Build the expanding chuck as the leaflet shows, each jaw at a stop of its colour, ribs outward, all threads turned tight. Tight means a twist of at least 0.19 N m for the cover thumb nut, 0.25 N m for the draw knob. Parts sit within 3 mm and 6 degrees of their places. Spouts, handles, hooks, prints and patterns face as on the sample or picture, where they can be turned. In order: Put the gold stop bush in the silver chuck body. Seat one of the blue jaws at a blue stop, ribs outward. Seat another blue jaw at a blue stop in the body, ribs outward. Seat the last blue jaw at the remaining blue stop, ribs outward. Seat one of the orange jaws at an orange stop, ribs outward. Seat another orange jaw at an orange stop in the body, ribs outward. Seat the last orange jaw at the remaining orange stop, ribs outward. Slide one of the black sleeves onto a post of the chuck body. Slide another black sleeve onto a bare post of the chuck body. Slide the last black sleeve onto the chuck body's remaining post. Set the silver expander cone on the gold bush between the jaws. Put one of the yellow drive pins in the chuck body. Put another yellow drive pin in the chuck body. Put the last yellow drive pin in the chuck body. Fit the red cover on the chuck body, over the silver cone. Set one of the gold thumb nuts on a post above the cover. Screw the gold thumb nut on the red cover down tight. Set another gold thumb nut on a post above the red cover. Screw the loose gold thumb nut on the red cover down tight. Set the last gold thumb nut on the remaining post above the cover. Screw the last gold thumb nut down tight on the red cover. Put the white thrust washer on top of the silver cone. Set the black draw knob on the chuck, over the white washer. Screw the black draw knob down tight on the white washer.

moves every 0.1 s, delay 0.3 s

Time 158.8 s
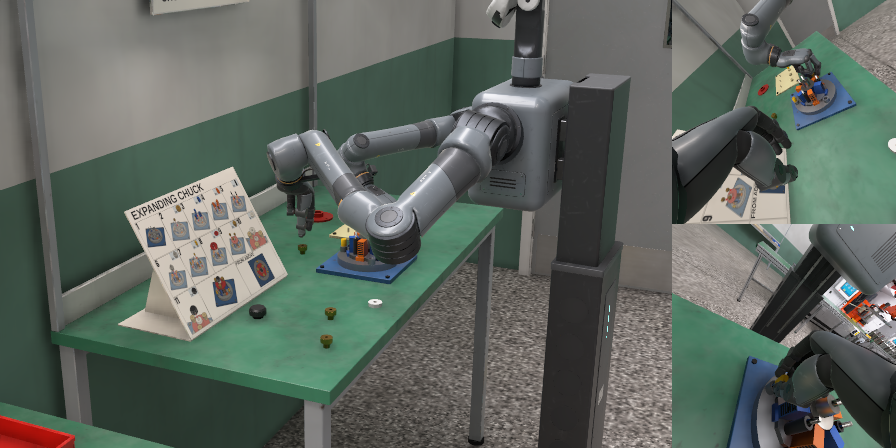C518 R534686808509599491571487431005t517536623i525558624m506557624r486542556e590624855 L482660744500600500487500401026t516475624i525432625m506432625r487460567e528633651

R501502499
R501501500
R500501500t501515495m500494497r500501500
hold
hold
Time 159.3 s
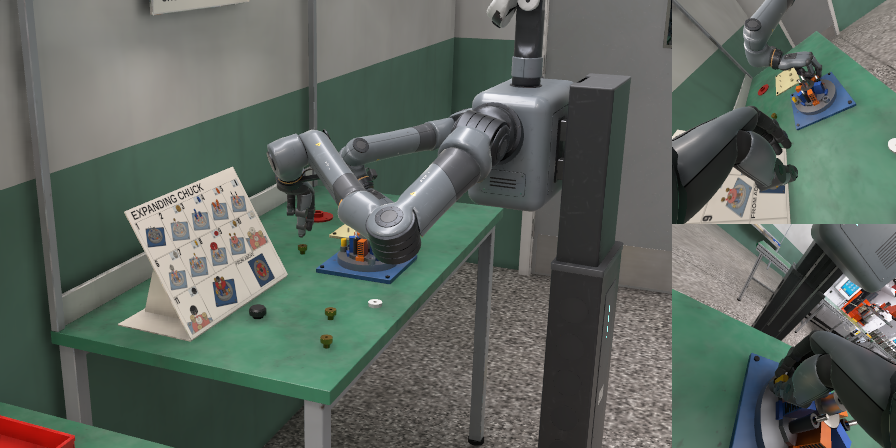C518 R534688808508599491571488431005t517536623i525558624m506557624r486542556e590625855 L482660744500600500487500401026t516475624i525432625m506432625r487460567e528633651

Rt501511496i500494498m500495498
Rt500504499i500498499m500498499
Rt500499500i500501500m500501500
Rt500499500i500501500m500501500
Rt500498500i500502500m500502500
Rt500498500i500502500m500502500
Rt500497500i500503500m500503500
hold
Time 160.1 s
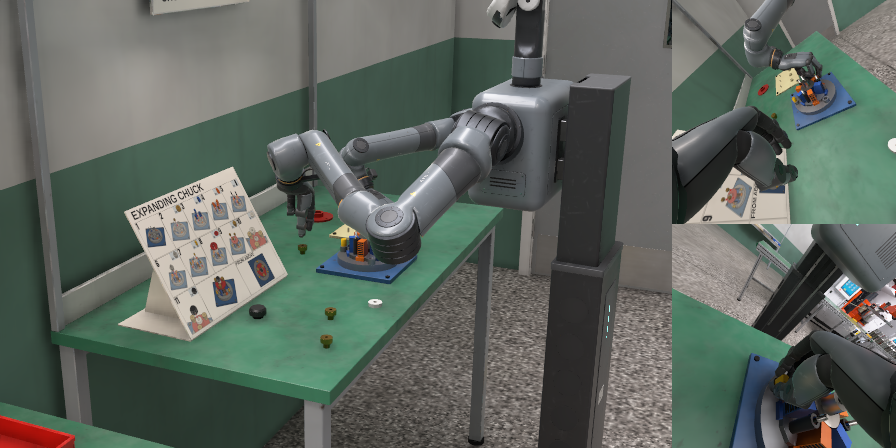C518 R534688808509599491571487431009t516534624i525560625m506559624r486543556e590625855 L482660744500600500487500401026t516475624i525432625m506432625r487460567e528633651

Ri500501500m500502500r500498504
Rr500499505
Rm500501500r500499505
Rr500499506
R500497500
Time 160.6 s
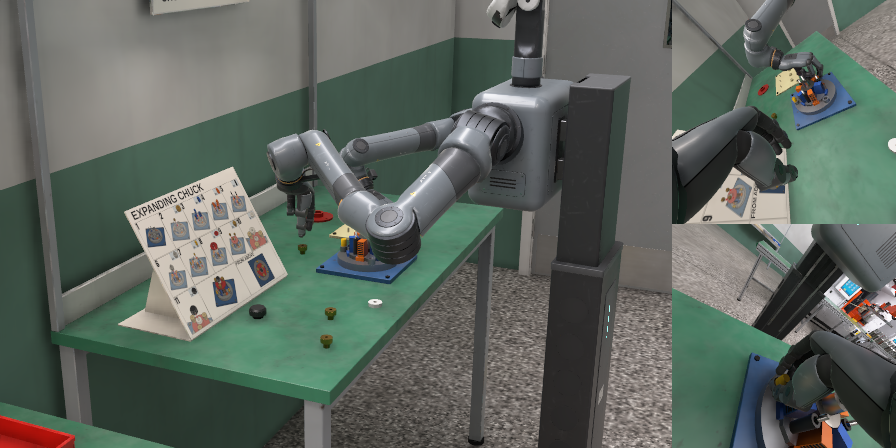C518 R534688808509599491571487431015t516531623i525563625m506562624r487542558e590625855 L482660744500600500487500401026t516475624i525432625m506432625r487460567e528633651

R500488500t501499500r500499504
R500478501
R501469508
R501465518500501500500t500497500i500503500m500503500e507480512
R502475536501506501500t500496500i500504500m500504500
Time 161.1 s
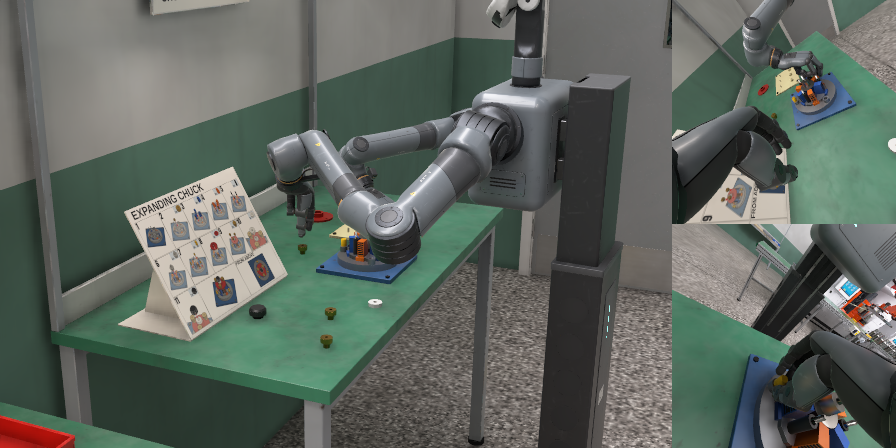C518 R534685808508599491571487431015t517531623i525563625m506563624r487540566e590623856 L482660744500600500487500401026t516475624i525432625m506432625r487460567e528633651

R503490554502512502500t500497500
R504500564503515502500
R504503567503515502500
R504503567503514501500e518490507
R504504567504514501500e513491505
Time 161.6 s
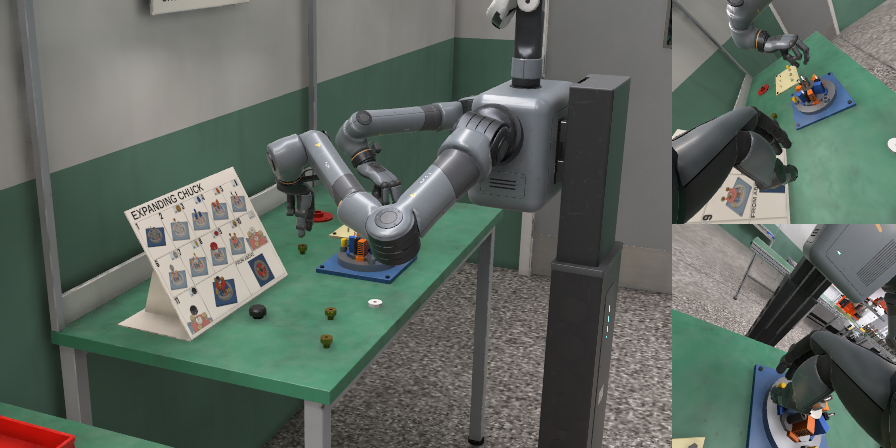C518 R534673826505600492563491423023t517527623i525567625m506567624r487540566e600615863 L482660744500600500487501401026t516475624i525432625m506432625r487460567e528634651

R503504566504515502500e508492504
R503505564504515502500
R503506558504512501500
R503508548503508500500
R501514527
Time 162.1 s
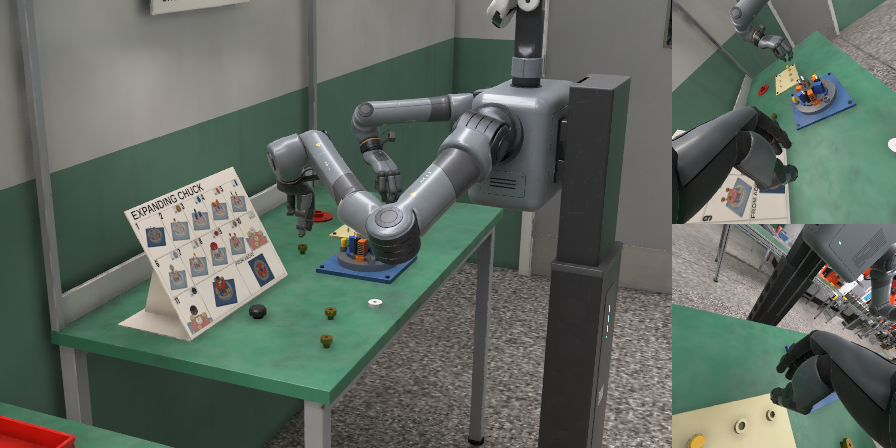C518 R536675863500600497539497408023t517527623i525567625m506567624r487540566e606611866 L482660744500600500487500401026t516475624i525432625m506432625r487460567e528634651

R499518509
R499513500
hold
hold
hold
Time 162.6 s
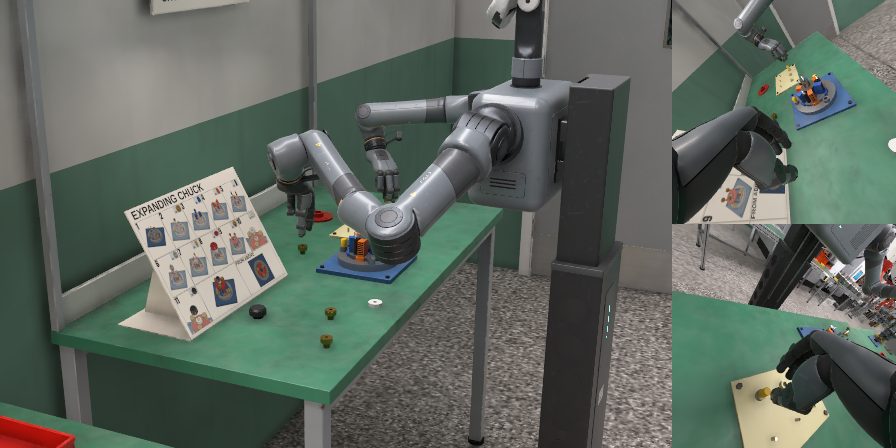C518 R537682880500600499529499404023t517527623i525567625m506567624r487540566e602614864 L482660744500600500487500401026t516475624i525432625m506432625r487460567e528633651

hold
R500508500
R501517501
R501521501
R500520501
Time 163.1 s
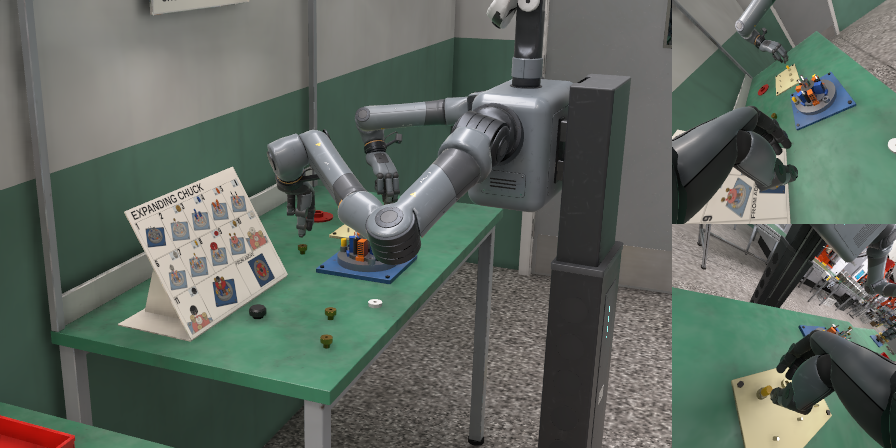C518 R537683880500600500530500405023t517527623i525567625m506567624r487540566e601615864 L482660744500600500487500401026t516475624i525432625m506432625r487460567e528633651

R500515500
R500510500
R500505500
hold
hold
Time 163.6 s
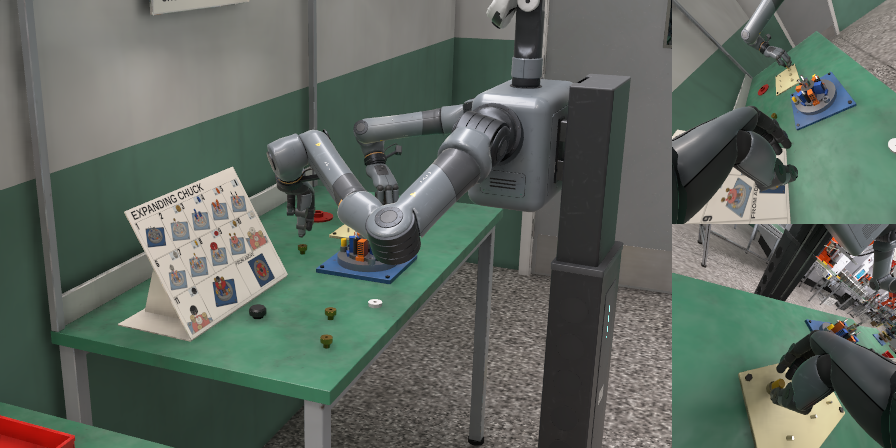C518 R537692880500600500530500404023t517527623i525567625m506567624r487540566e599619862 L482660744500600500487500401026t516475624i525432625m506432625r487460567e528633651

Rt500505500i500495500m500496500
hold
Rt500505500i500495500m500495500
Rt500504500i500495500m500495500
Rt500504500i500495500m500495500
Rt500504500i500495500m500495500
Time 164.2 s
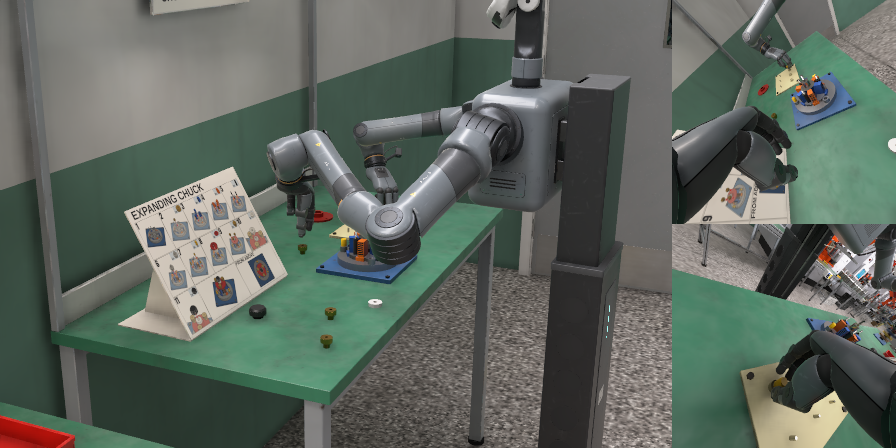C518 R537693880500600500530500404016t517531624i525563625m506563624r487540566e599619862 L482660744500600500487500401026t516475624i525432625m506432625r487460567e528633651

Rt500499500i499494500m500495500
Rt500503499i500498499m500499499
Rt501510497i500497498m500498498r500500499
Rt502517495i500496498m500496498r500500497
R501497500t502517494i499493497m500494497
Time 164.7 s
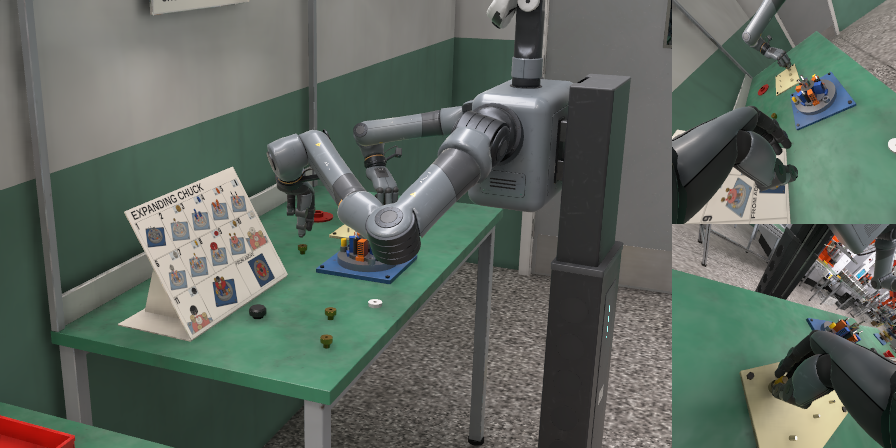C518 R537693880500600500530500404008t517532624i524557625m506557625r487540566e599619862 L482660744500600500487500401026t516475624i525432625m506432625r487460567e528633651

R501491499i499492497r500500497
R500485499t501514495i499491497m500493497r500500497e505490504
R500481500r500500497
R500484500r500500497
hold
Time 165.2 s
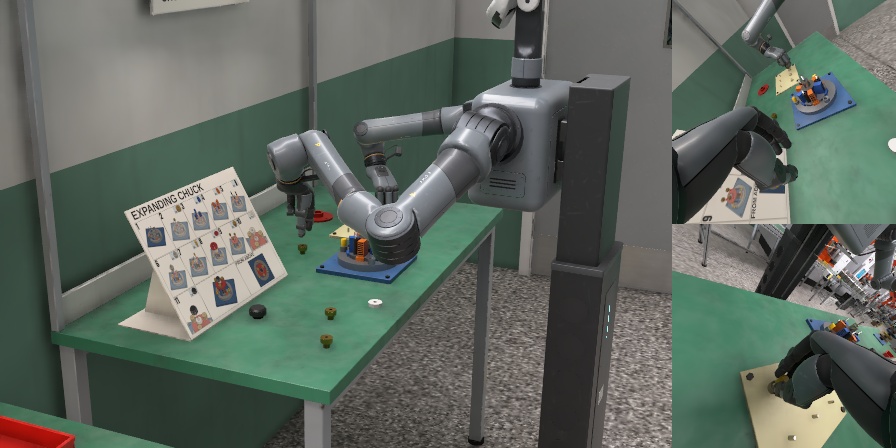C518 R537691880500600500530500405005t517536623i524558624m506558624r487540563e600617863 L482660744500600500487500401026t516475624i525432625m506432625r487460567e528633651

Rt502514495r500501497
hold
R500499500
R500499500r500501499
hold
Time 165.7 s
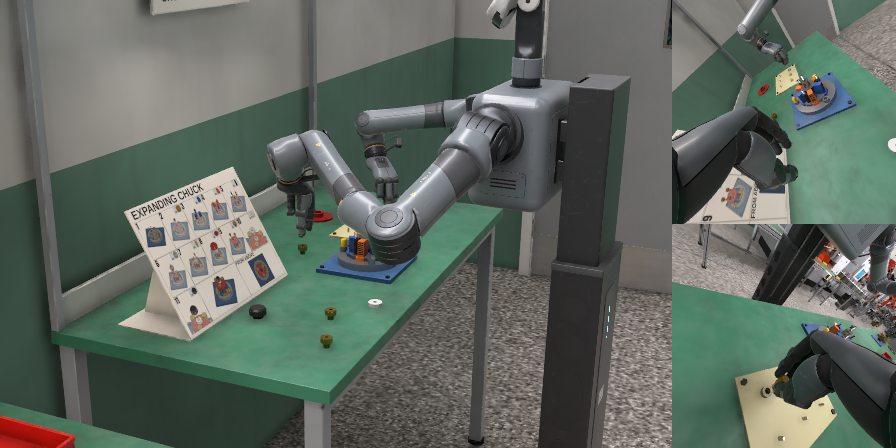C518 R537686880500600500530500405005t517536623i524557625m506558624r487541558e601615864 L482660744500600500487500401026t516475624i525432625m506432625r487460567e528633651

R500496496
R499490490
R497484479500496500500
R494480465499489500500
R492478453498482500500
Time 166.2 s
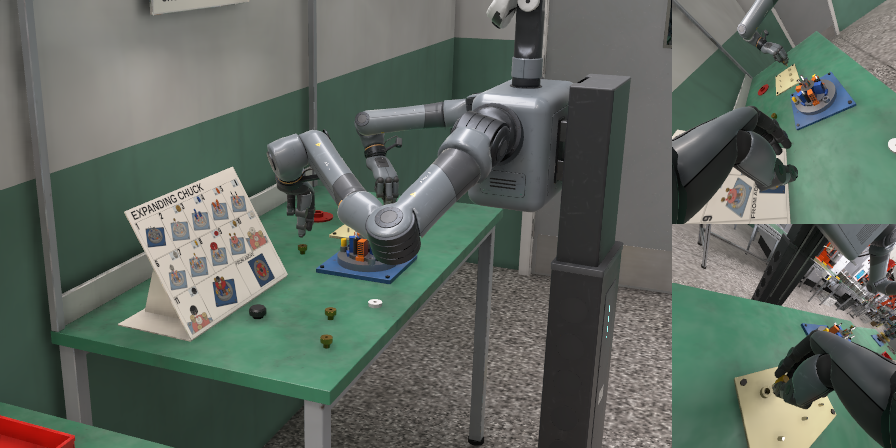C518 R537684879500600500530500404005t517536623i524557625m506557624r487542557e602614864 L482660744500600500487500401026t516475624i525432625m506432625r487460567e528633651

R491478445497478499500e491494499
R490478441497477498500
R490478440497478498500e481489496
R490478440497479499500e476481495
R491479441497480498500e472481492
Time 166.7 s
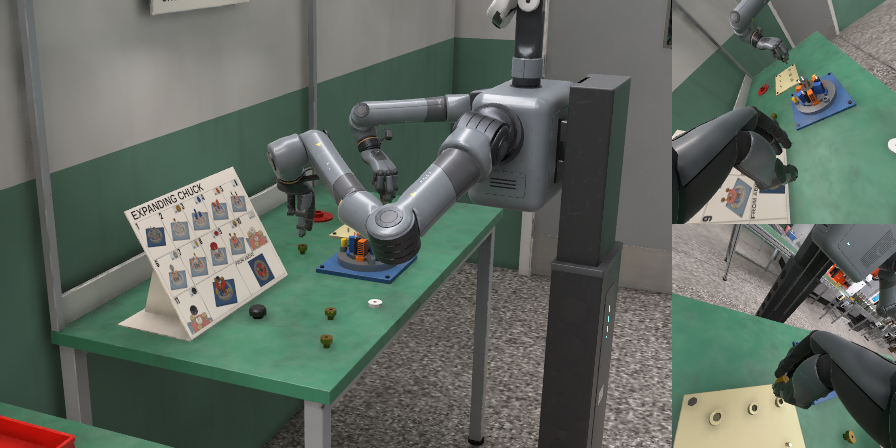C518 R534673856501600498555498417005t517536623i524557625m506557624r487542557e600611864 L482660744500600500487500401026t516475624i525432625m506432625r487460567e528633651

R491479441498480498500e465482487
R490479440498479498500e463479483
R490478440498479498500e460478478
R490479440498479498500e459478473
R490483441498478498500e457479466
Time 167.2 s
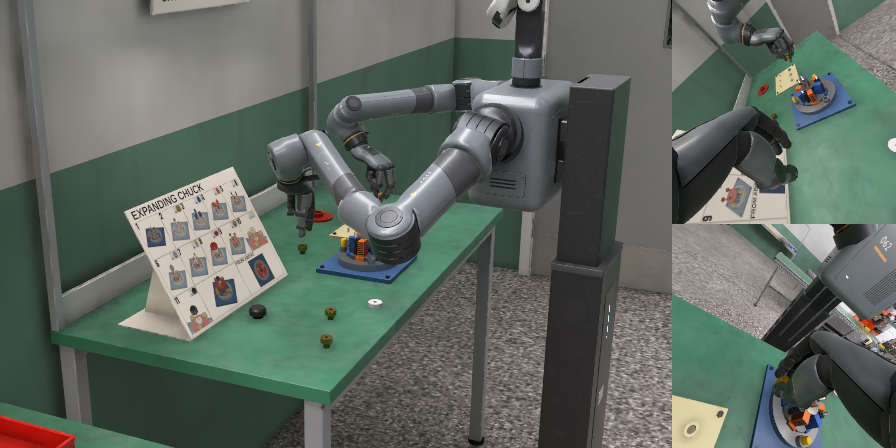C518 R529662823505600495583493445005t517536623i524557625m506557624r487542557e584601859 L482660744500600500487500401026t516475624i525432625m506432625r487460567e528633651

R490488442498475497500e456477456
R492500447499478497500e462486455
R493514457499487499500e473501464
R495528471499495500500e483514476
R498539487e492521487
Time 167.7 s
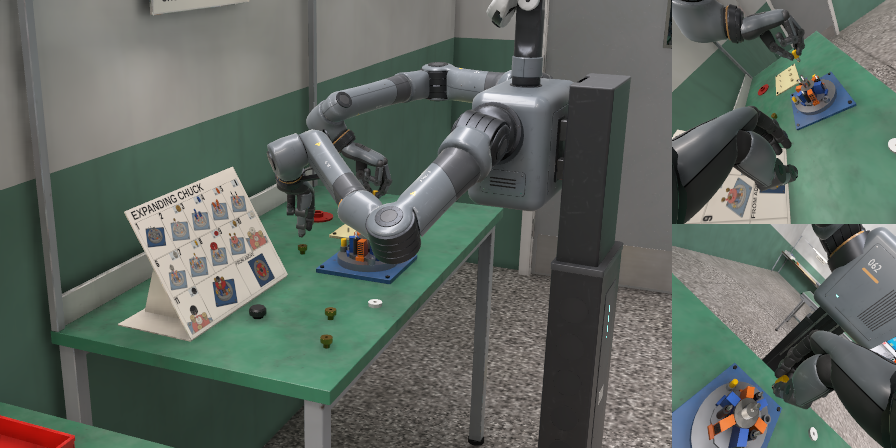C518 R524654791512599496598487485005t517536623i524557625m506557624r487542557e561591838 L482660744500600500487500401026t516475624i525432625m506432625r487460567e528633651

R500544497e497523493
R500543501e497522492
R500536500
R501527499
R501516500
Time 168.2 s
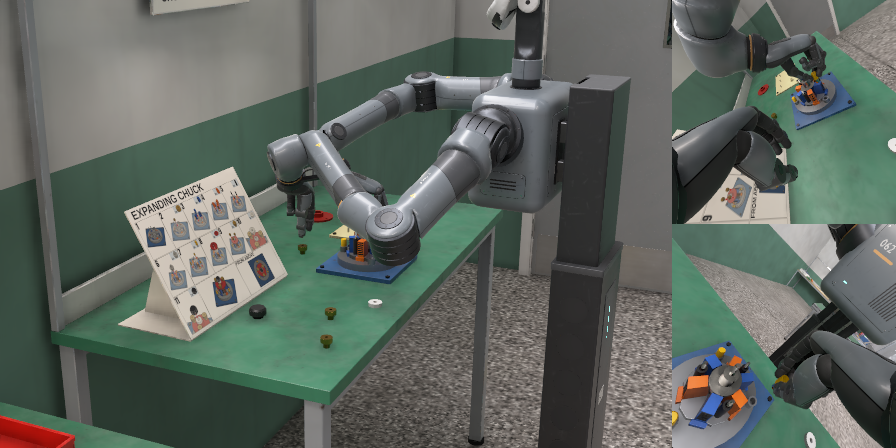C518 R522672781514599497599486493005t517536623i524557625m506557624r487542557e556601829 L482660744500600500487500401026t516475624i525432625m506432625r487460567e528633651

hold
hold
hold
hold
hold
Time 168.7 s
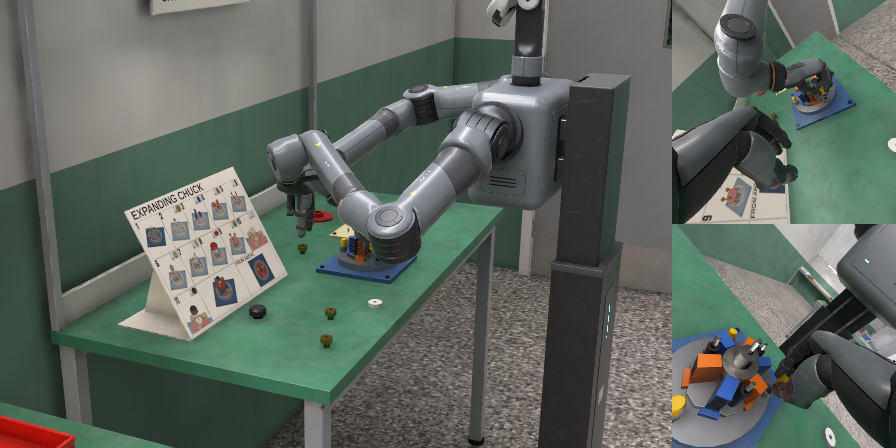C518 R522682780513599496599486493005t517536623i524557625m506557624r487542557e556605828 L482660744500600500487500401026t516475624i525432625m506432625r487460567e528633651

R499503500502500501500
R499506501503500501500t503514496r500501499
R500507500
R500506500501500500500
R500506500
R500506500
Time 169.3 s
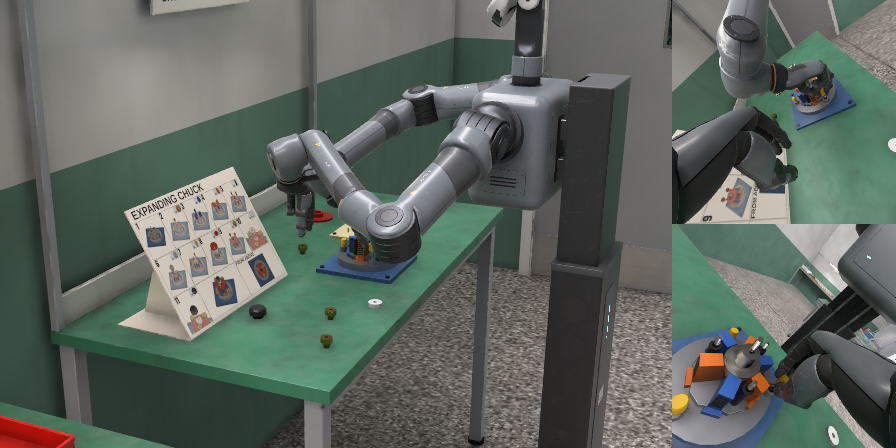C518 R522683781512599499599488492005t517536623i524557625m506557624r486543556e555606827 L482660744500600500487500401026t516475624i525432625m506432625r487460567e528633651

R501507500
R501507500
R500504500
hold
R500500501
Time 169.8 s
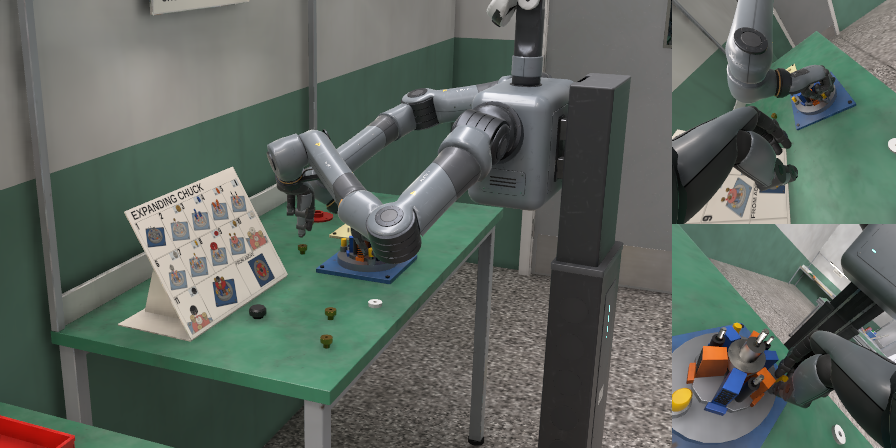C518 R522687781512599500599488492005t517536624i524557625m506557624r486543556e555608826 L482660744500600500487500401026t516475624i525432625m506432625r487460567e528633651

hold
hold
hold
Rt501507498i500495499m500497499
Rt500499500i500499500m500499500
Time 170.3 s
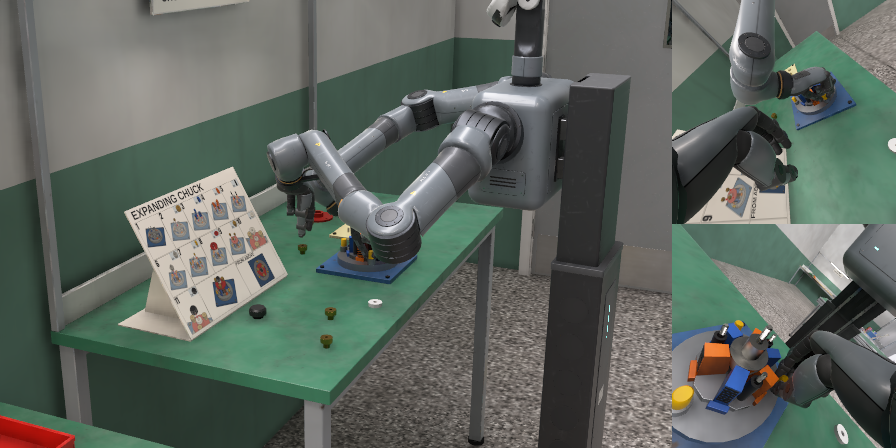C518 R522688781512599500599488492005t517536623i524557625m506557624r486543556e555608826 L482660744500600500487500401026t516475624i525432625m506432625r487460567e528633651

Ri500501500m500501500
R500500500t500499500i500502500m500502500
Rt500499500i500502500m500503500
Rt500498500i500503500m500503500
Rt500497500i500503500m500504500
Rm500502500r500500501
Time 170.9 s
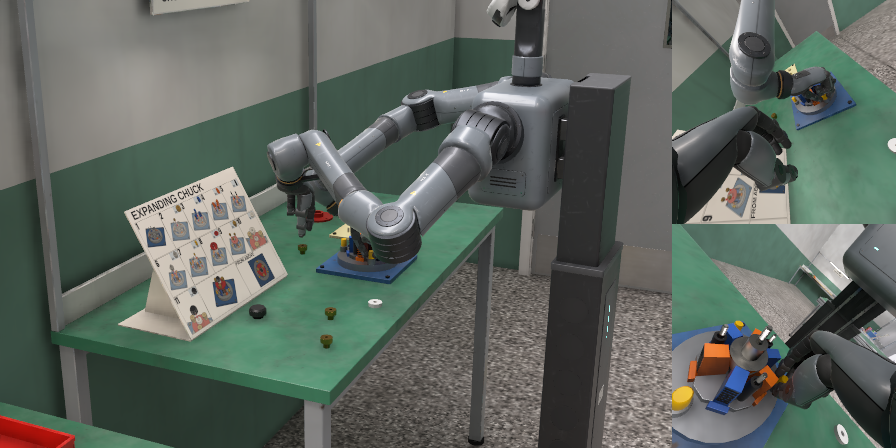C518 R522688781512599500599488492009t517534624i525560625m506559624r486543556e555608826 L482660744500600500487500401026t516475624i525432625m506432625r487460567e528633651

Rr500499505
hold
Rr500499505
Rr500499505
R500493500r500499505
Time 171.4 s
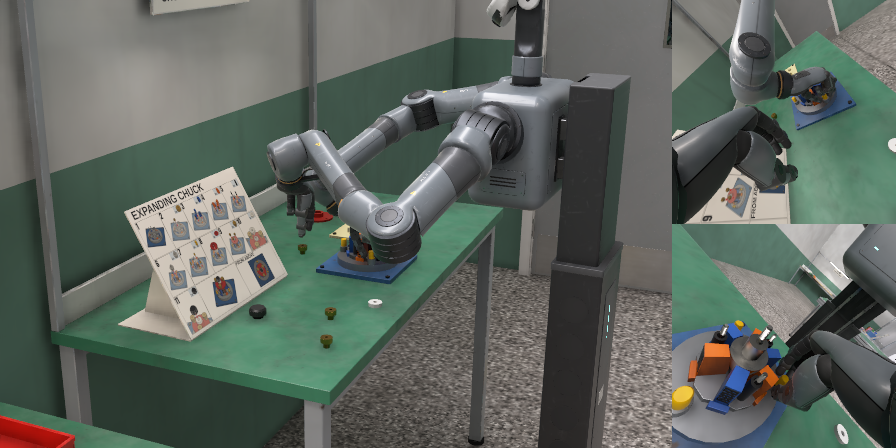C518 R522688781512599500599488492015t517531624i525563625m506563624r487542559e555608826 L482660744500600500487500401026t516475624i525432625m506432625r487460567e528633651

R500483500r500499504e499488504
R500469501i500500499e499480507
R500456501e502475511
R498451509500501500500t500495500i500505500m500505500e505474514
R494455521500502499500t500490500i501511500m500511500e506476515
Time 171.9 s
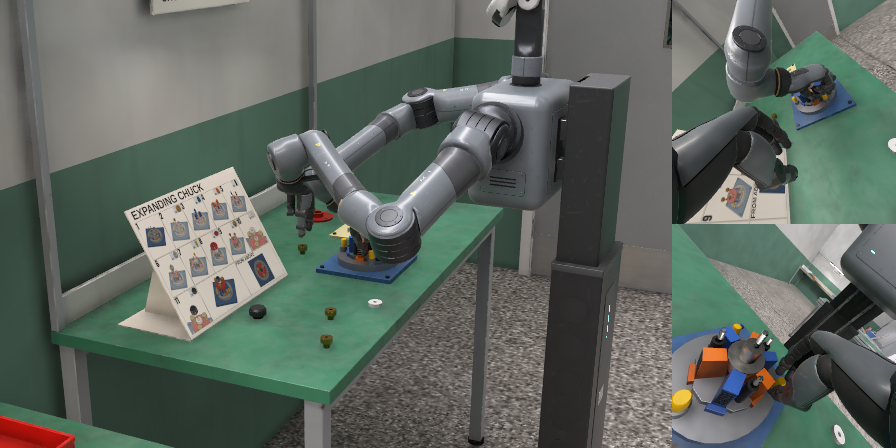C518 R522683781512599500599488492015t517531624i525563625m506563624r487541566e555604828 L482660744500600500487500401026t516475624i525432625m506432625r487460567e528633651

R492467528500510500500t500485500i501515500m500515500
R492482527500521500500
R492493526500529500500
R493498527501532501500e518498525
R492500529501532501500e521497524
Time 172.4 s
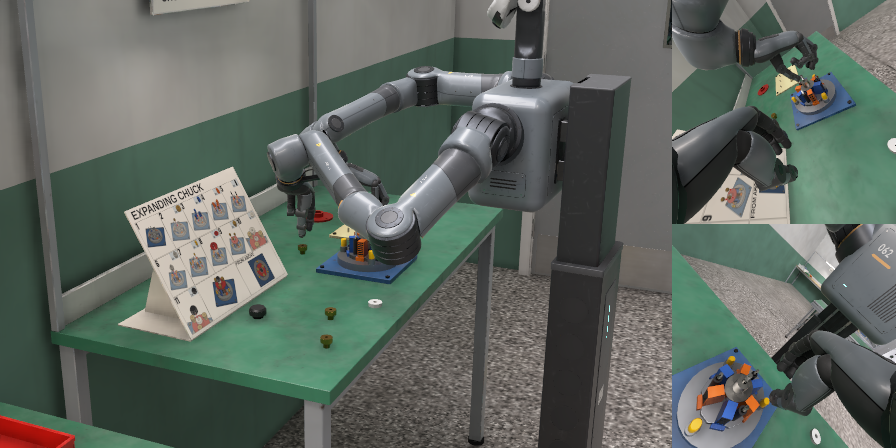C518 R519661789511599498598489482039t517519624i526575625m506575625r487541567e560593837 L482660744500600500487501401026t516475624i525432625m506432625r487460567e528634651

R491503531500532501500e523499523
R491505534500532501500e522499522
R490506537501532501500
R489508538501532501500
R489508538501532501500
